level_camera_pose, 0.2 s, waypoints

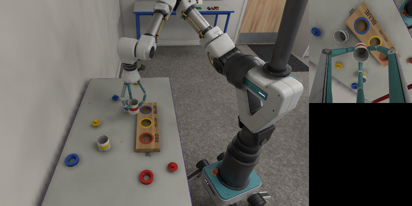R -104 617 721, -1 100 1, 35 1 -93, 46, tips 0 -28 199, 27 15 199, -26 15 199. Base. Camera 745, 0 65 76, 100 0 0
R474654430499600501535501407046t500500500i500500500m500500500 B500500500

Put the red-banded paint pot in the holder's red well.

R481655415500600500536500407032t500512497i482490495m518491495
